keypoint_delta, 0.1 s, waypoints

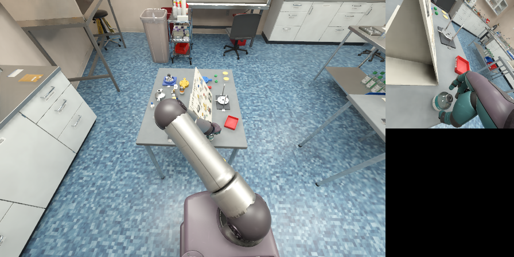R 124 821 560, 0 100 0, 61 0 79, 35, tips 15 12 124, 15 81 125, 6 44 74, -10 40 66, -21 39 59. Base. Camera 1748, 0 80 59, 100 0 0

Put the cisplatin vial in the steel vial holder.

R500511500504499503497499497t500500500i501500500m500500500r500500500l500500501
